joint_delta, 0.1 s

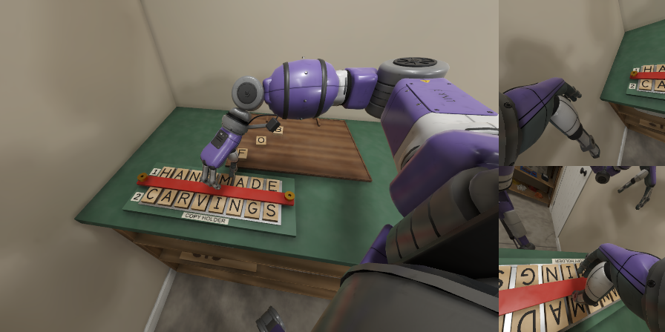R joints 113 68 -93 113 116 -60 -56, 416 -182 88, 0 1 -100, -3 100 1, 36, tips 15 21 124, 24 73 125, 6 73 125, -10 40 66. L joints 90 56 -30 132 66 -110 54, 445 221 247, 0 0 -100, -100 0 0, 96, tips 15 12 123, 21 -106 124, 4 -106 125, -13 -107 122. Torso joints 415. Base. Head -40 47. Camera 153 -51 446, 52 -44 -73, -64 -76 0

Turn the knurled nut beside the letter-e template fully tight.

R484492521466557380323500t500500500i500500500m500500500r500500500
